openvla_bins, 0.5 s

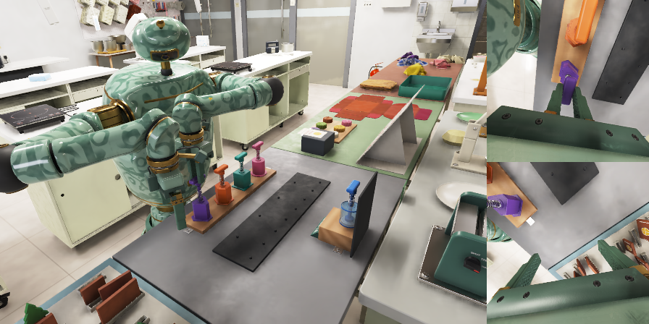R -170 118 750, 5 89 46, 49 38 -79, 110. L -138 47 926, 5 89 46, 81 23 -54, 20. Base. Camera 616, -5 -89 -46

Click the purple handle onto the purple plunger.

128 128 128 128 128 128 255 129 148 138 128 128 128 0 128 128 128
